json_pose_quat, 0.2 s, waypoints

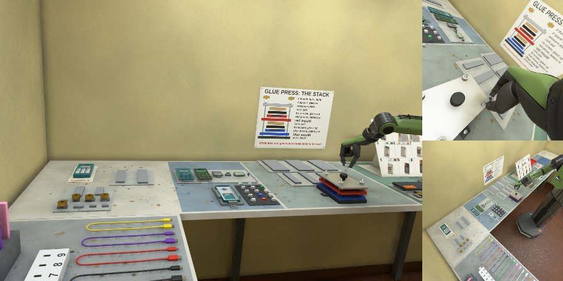R 344 -340 117, 2 -1 -100, 83 -56 2, 5, tips 15 32 125, 16 59 125, 7 45 64, -10 42 58. Base. Camera 517 1059 478, 29 -93 -23, -95 -31 7
{"arm": {"position": [0.344, -0.340, 0.117], "rotation": [0.008, 0.882, 0.470, 0.007], "gripper": 0.005, "thumb": [0.015, 0.032, 0.125], "index": [0.016, 0.059, 0.125], "middle": [0.007, 0.045, 0.064], "ring": [-0.010, 0.042, 0.058]}, "base": [0.000, 0.000, 0.000]}

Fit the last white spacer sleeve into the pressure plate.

{"arm": {"position": [0.344, -0.340, 0.112], "rotation": [0.008, 0.879, 0.476, 0.008], "gripper": 0.000, "thumb": [0.016, 0.041, 0.123], "index": [0.017, 0.052, 0.124], "ring": [-0.010, 0.041, 0.059]}}
